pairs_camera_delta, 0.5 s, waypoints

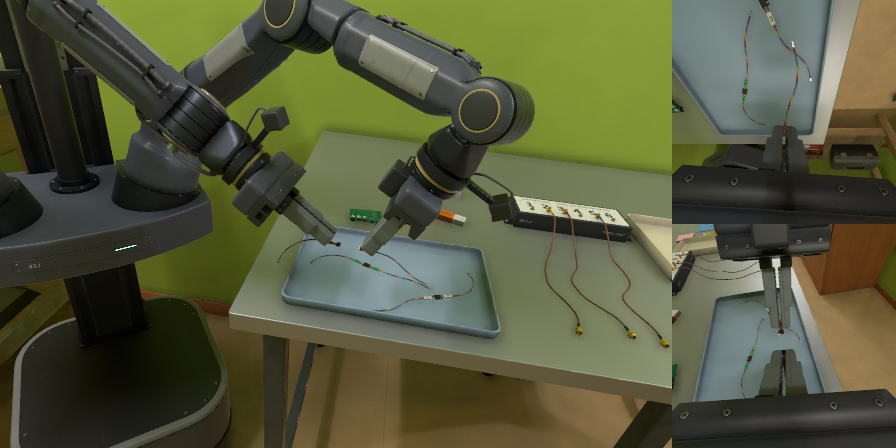R -15 12 590, 75 65 14, -26 49 -83, 4. L 50 25 580, -52 64 57, -30 49 -82, 4. Camera 416, 8 -85 -53

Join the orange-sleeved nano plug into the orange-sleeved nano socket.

R: position x=+0 y=+0 z=+0 grip=-4 | L: position x=-16 y=-3 z=+1 rotation rx=-0.3 ry=-2.0 rz=-1.1 grip=-4
